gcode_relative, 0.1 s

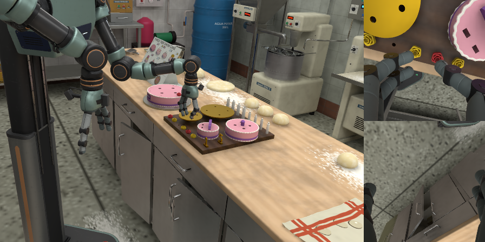R 360 -360 266, 0 0 -100, 0 100 0, 126, tips 0 -75 146, 12 74 147, -12 74 147. L 516 267 103, -1 2 -100, 80 -59 -2, 27, tips 0 22 145, 12 -22 147, -12 -22 147. Base. Camera 766 -1165 727, -17 89 -41, 97 22 6

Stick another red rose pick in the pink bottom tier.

T2 G91 G1 X3.5 Y-9.6 Z-6.1 A-0.1 B0.0 C0.5 S27.1
